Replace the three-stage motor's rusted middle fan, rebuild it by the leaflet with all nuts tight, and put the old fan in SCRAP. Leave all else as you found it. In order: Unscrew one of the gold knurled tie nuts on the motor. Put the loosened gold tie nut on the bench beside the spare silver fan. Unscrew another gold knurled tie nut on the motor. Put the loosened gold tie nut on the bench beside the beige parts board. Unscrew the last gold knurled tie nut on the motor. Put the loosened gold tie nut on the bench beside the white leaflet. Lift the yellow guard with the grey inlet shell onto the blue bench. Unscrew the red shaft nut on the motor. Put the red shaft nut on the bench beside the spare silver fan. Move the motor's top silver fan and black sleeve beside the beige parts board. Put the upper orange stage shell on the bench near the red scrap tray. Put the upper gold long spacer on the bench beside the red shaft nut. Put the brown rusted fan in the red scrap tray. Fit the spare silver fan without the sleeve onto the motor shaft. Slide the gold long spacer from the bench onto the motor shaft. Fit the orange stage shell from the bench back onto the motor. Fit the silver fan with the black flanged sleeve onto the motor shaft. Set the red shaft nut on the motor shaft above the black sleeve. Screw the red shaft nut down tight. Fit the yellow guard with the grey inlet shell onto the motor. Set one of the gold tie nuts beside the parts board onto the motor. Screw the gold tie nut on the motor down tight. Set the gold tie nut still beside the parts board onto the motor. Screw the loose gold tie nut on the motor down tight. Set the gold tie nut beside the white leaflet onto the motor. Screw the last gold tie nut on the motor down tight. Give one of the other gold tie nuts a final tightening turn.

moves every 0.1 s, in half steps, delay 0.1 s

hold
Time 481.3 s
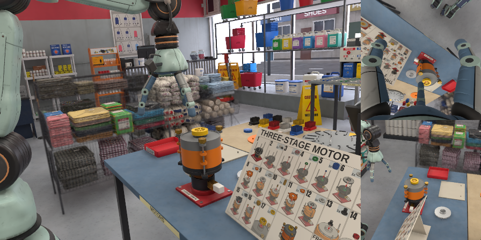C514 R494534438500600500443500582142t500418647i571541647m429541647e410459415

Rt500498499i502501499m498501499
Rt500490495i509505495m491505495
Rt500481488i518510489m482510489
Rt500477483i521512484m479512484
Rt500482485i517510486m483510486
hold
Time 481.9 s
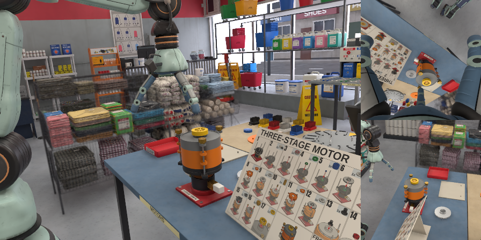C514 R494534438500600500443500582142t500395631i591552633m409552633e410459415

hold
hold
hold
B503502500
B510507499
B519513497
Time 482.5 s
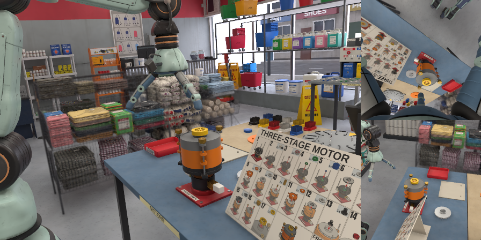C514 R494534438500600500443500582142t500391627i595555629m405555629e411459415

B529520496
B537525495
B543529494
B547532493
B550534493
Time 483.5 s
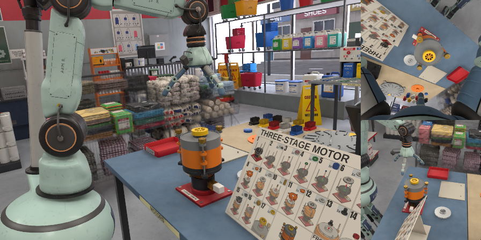C514 R515535484500600500446500584142t500391627i595555629m405555629e430459463

B520514497
B510507499
hold
hold
hold
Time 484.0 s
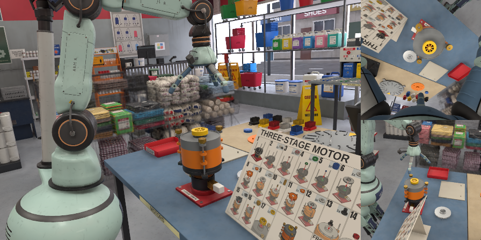C514 R519534492500600500447500585142t500391627i595555629m405555629e434459473

hold
hold
hold
hold
R505500506500510500500t500512510i489494508m511494508
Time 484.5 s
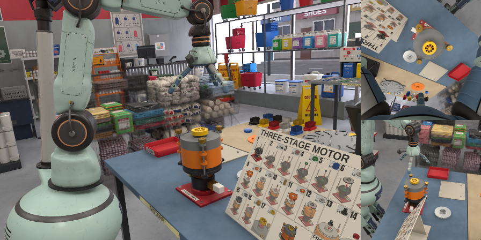C514 R519534491500600500447500585142t500391627i595555629m405555629e434459473

R508500514500522500500
R511500517500546500500t500511509i490494507m510494507
R512502519500570500500t500512509i492495506m508495506
R512502519500586500500t500512508i488493509m512493509
R512502519500594500500t500512507i489494508m511494508
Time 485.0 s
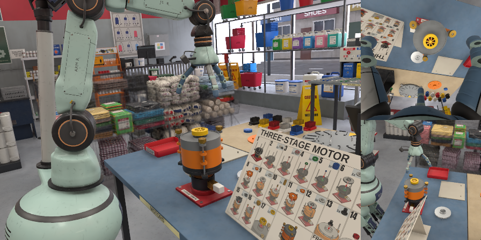C514 R521535495500600500486500599142t500407640i583548638m417548638e437459474

R512502519500596500500t500510505i489494507m511494507
R512504519500598500500t500508503i489494504m511494504
R512504519502596499500i490494502m510494502
R509504518502596499500t500505500i489493500m511493500
R509504518500596500500t500505500i490494500m510494500
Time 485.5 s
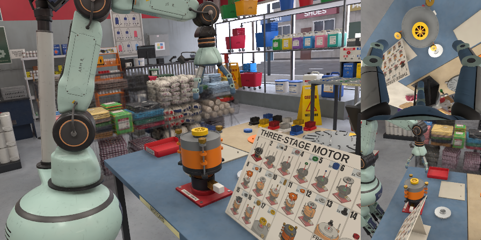C514 R524535501500600500570500572137t500421647i565538647m435538647e441460475

R511506517500596500500t500506500i490494500m510495500
R512508519500596500500t500510500i490494500m510494500
R511508517500596500500t500510500i490494500m510494500
R511508517502596499500t500509500i490494500m510494500
R509510516502596499500t500508500i490494500m510494500
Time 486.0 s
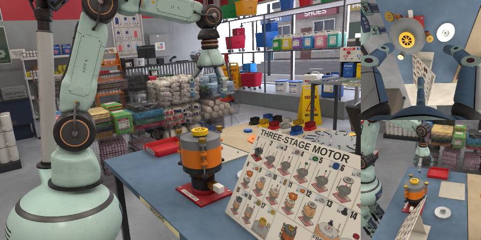C514 R527537506500600500598500479102t500435647i549528647m451528647e446462478

R509512516500594500500t500508500i490494500m510494500
R509512516500596500500t500509500i490494500m510494500
R508514514500596500500t500510500i490494500m510494500
R507514512500596500500t500510500i489494500m511494500
R509516511500596500500t500509500i489494500m511494500
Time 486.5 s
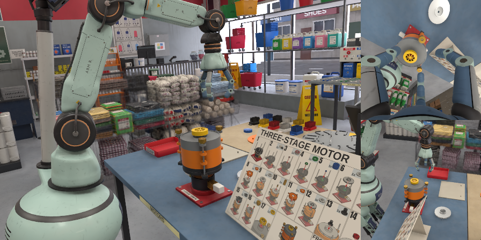C514 R529541510500600500552500415074t500447647i536520647m464520647e449463479

R509518511500598500500t500511500i489494500m511494500
R506518511500596500500t500512500i495497500m505497500
R504520509500596500500t500512500i496498500m504498500
R502520506500592500500t500513500m502499500
R504520505499584498500t500505499i492496498m508496498
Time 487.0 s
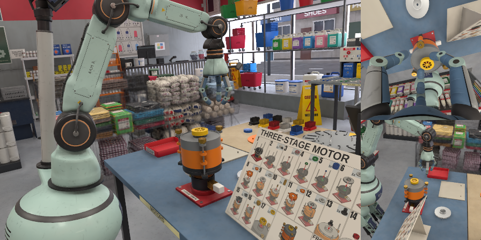C514 R531546512499600500464500407046t500464647i525514647m475514647e452465481

R502520503499564498500t500518493i476486488m524486488
R501522504500542500500t500507498i493496497m507496497
R501520502500520500500t500516495i486492493m514492493
R500516500500506500500t500495504i514508506m486508506
R500510500
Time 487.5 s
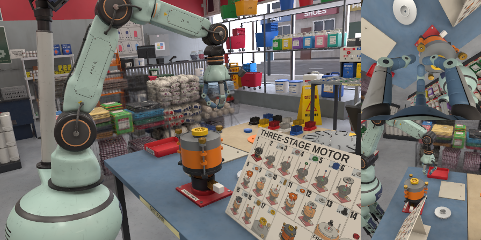C514 R532551513500600500428500430010t500482643i509505641m491505641e453466482

hold
Rt500496501
hold
hold
hold
R500512500
